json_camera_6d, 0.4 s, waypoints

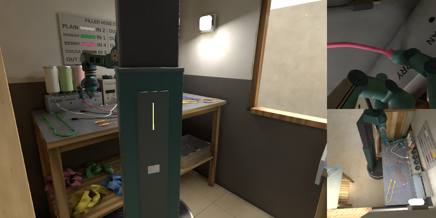R -460 -64 1133, -35 75 57, -59 -65 48, 35, tips 0 29 106, 21 12 153, -21 12 152. Base. Camera 298, 1 -97 -25
{"arm": {"position": [-0.460, -0.064, 1.133], "rotation": [-0.727, 0.169, -0.665, -0.592, -0.645, 0.483], "gripper": 0.035, "thumb": [0.000, 0.029, 0.106], "index": [0.021, 0.012, 0.153], "middle": [-0.021, 0.012, 0.152]}, "base": [0.000, 0.000, 0.000]}

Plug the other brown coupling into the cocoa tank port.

{"arm": {"position": [-0.364, -0.095, 1.151], "rotation": [-0.333, 0.238, -0.913, -0.768, -0.630, 0.116], "gripper": 0.035, "thumb": [0.000, 0.029, 0.107], "index": [0.021, 0.012, 0.152], "middle": [-0.021, 0.012, 0.153]}, "base": [0.000, 0.000, 0.000]}
